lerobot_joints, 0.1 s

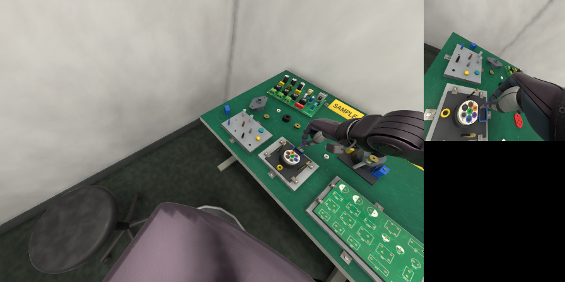R joints 113 52 -118 124 71 -45 44, 460 -100 886, 0 1 -100, 80 60 1, 0, tips 13 35 105, 14 48 106, 5 37 59, -8 34 52, -18 34 48. Torso joints 547. Base. Camera 110 32 1255, 47 28 -84, 51 -86 0
{"j1.pos": 113.0, "j2.pos": 52.2, "j3.pos": -117.5, "j4.pos": 124.2, "j5.pos": 70.9, "j6.pos": -44.8, "j7.pos": 44.2, "grip.pos": 0, "thumb_x.pos": 12.5, "thumb_y.pos": 34.7, "thumb_z.pos": 105.2, "index_x.pos": 13.8, "index_y.pos": 47.7, "index_z.pos": 105.9, "middle_x.pos": 5.5, "middle_y.pos": 37.1, "middle_z.pos": 58.7, "ring_x.pos": -7.9, "ring_y.pos": 34.0, "ring_z.pos": 52.2, "little_x.pos": -18.2, "little_y.pos": 33.5, "little_z.pos": 47.7, "t1.pos": 547.4, "forward.pos": 0.0, "left.pos": 0.0, "turn_left.pos": 0.0}

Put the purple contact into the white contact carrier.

{"j1.pos": 110.2, "j2.pos": 53.8, "j3.pos": -118.6, "j4.pos": 124.8, "j5.pos": 67.0, "j6.pos": -43.7, "j7.pos": 44.6, "grip.pos": 0, "thumb_x.pos": 13.5, "thumb_y.pos": 39.9, "thumb_z.pos": 103.8, "index_x.pos": 14.5, "index_y.pos": 42.6, "index_z.pos": 104.4, "middle_x.pos": 5.4, "middle_y.pos": 36.9, "middle_z.pos": 59.2, "ring_x.pos": -7.9, "ring_y.pos": 34.0, "ring_z.pos": 52.1, "little_x.pos": -18.1, "little_y.pos": 33.6, "little_z.pos": 47.7, "t1.pos": 547.4, "forward.pos": 0.0, "left.pos": 0.0, "turn_left.pos": 0.0}
